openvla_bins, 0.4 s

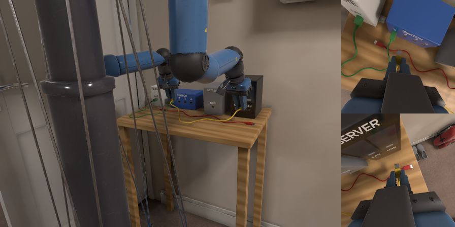R 288 -31 980, 33 76 56, 73 17 -66, 15. L 8 -75 1168, 18 74 65, 95 4 -31, 15. Base. Camera 369, -6 -95 -31

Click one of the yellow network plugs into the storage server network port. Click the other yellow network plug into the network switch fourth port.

134 125 139 125 93 116 0 145 125 137 130 164 139 0 128 128 128
